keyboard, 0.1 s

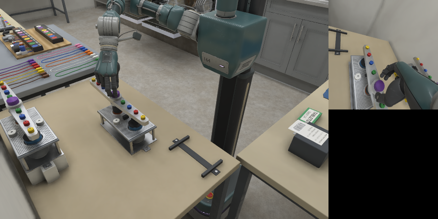R -187 482 765, 1 100 1, -5 1 -100, 42, tips 15 18 124, 23 75 126, 6 76 126, -10 40 66, -22 40 59. Base. Camera 1458, -1 60 80, 100 1 0

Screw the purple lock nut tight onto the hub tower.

> q9 x1
